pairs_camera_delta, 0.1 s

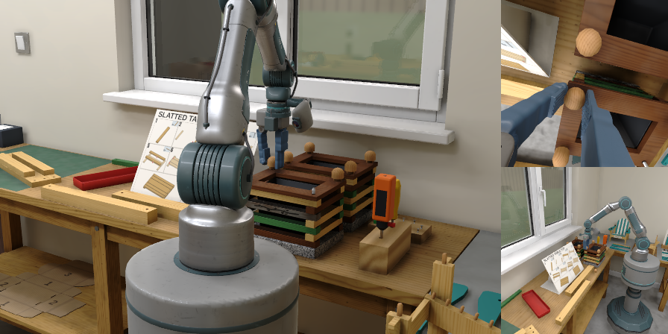R 75 -9 1774, 0 97 26, 81 15 -56, 29. Base. Camera 647, 0 -96 -27

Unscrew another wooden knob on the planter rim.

position x=-1 y=-3 z=-1 rotation rx=+0.0 ry=+0.0 rz=+0.1 grip=+14
